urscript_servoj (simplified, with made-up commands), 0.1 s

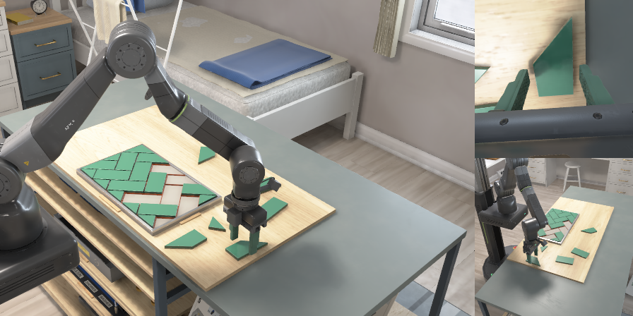R joints 36 54 75 0 51 -33, 484 -386 39, 0 0 -100, -5 -100 0, 61. Torso joints 457. Base. Camera -312 -1179 970, 59 62 -52, 73 -68 3
servoj([0.6253, 0.9462, 1.3064, 0.0028, 0.8875, -0.5804])
rq_move(113)
set_torso([0.457])
set_base([0.000, 0.000, 0.0000])

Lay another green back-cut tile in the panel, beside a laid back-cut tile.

servoj([0.6246, 0.9581, 1.3079, 0.0030, 0.8722, -0.5794])
